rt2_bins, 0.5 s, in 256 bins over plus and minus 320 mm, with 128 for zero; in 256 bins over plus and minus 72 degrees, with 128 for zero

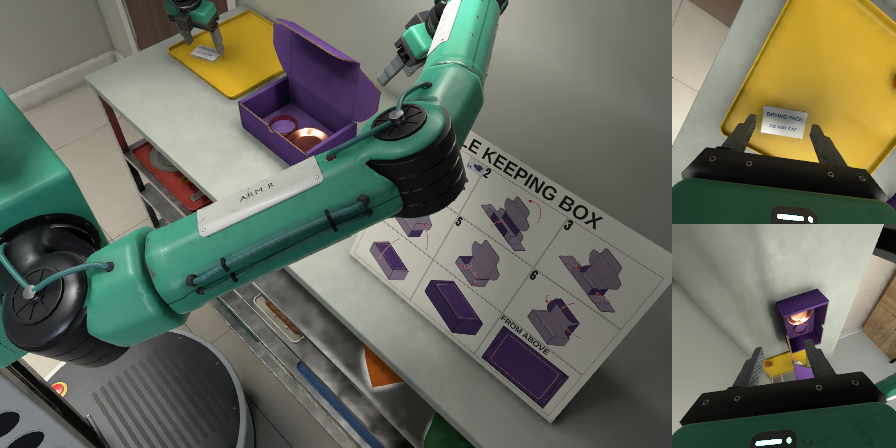R 713 -132 216, -18 51 -84, -98 -2 20, 60. L 636 430 38, 19 8 -98, 40 -92 0, 80. Base. Camera 87 -659 802, 42 46 -78, 74 -67 0

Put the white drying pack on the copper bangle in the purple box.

0 128 128 128 128 128 128 116 128 128 121 128 128 128 59 128 128 128
